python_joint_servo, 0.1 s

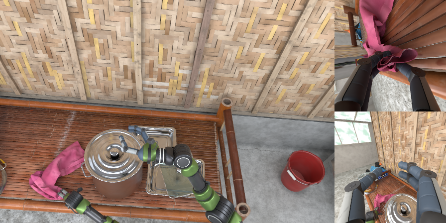R joints -59 109 36 41 -60 66, 450 495 773, 59 81 4, 81 -59 0, 35, tips 0 -27 146, 12 26 147, -12 26 146. L joints 63 47 67 5 -96 -4, 456 904 43, 48 69 -53, -24 -48 -84, 0, tips 0 6 144, 12 -6 147, -12 -8 148. Torso joints 89. Camera -176 384 1783, 60 -3 -80, 4 -100 7
right.servo_j([-1.033, 1.899, 0.627, 0.717, -1.043, 1.157])
right.gripper.move(0.035)
right.move_thumb(0.000, -0.027, 0.146)
right.move_index(0.012, 0.026, 0.147)
right.move_middle(-0.012, 0.026, 0.146)
left.servo_j([1.102, 0.816, 1.168, 0.093, -1.678, -0.064])
left.gripper.move(0.000)
left.move_thumb(0.000, 0.006, 0.144)
left.move_index(0.012, -0.006, 0.147)
left.move_middle(-0.012, -0.008, 0.148)
torso.move(0.089)

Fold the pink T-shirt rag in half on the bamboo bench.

right.move_thumb(0.000, -0.026, 0.146)
right.move_index(0.012, 0.027, 0.147)
right.move_middle(-0.012, 0.026, 0.147)
left.servo_j([1.136, 0.812, 1.195, 0.154, -1.696, -0.200])
left.move_thumb(0.000, -0.022, 0.126)
left.move_index(0.012, 0.018, 0.134)
left.move_middle(-0.012, 0.020, 0.133)
